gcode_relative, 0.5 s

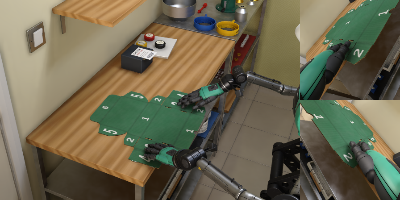R 457 -160 810, 15 6 -99, 91 39 16, 31, tips 55 104 75, 28 143 95, 5 156 99, -18 146 96, -40 120 88. L 500 209 809, 14 -10 -98, -79 59 -18, 32, tips 56 -103 75, 27 -144 96, 4 -156 99, -18 -145 97, -40 -120 89. Base. Camera 253 1206 1863, 25 -77 -59, -95 -32 2

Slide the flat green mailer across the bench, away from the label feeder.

T1 G91 G1 X-2.9 Y0.8 Z-0.5 A0.0 B0.0 C0.0 S15.4
T1 M100 (index) -1.8 -1.1 3.3
T1 M100 (middle) -0.1 -2.4 1.9
T1 M100 (ring) 0.7 -0.9 1.2
T2 G91 G1 X-2.1 Y1.7 Z0.2 A0.0 B0.0 C0.0 S16.1
T2 M100 (index) -0.6 1.1 0.6
T2 M100 (middle) 0.9 3.9 3.3
T2 M100 (ring) 0.1 -0.6 -0.9
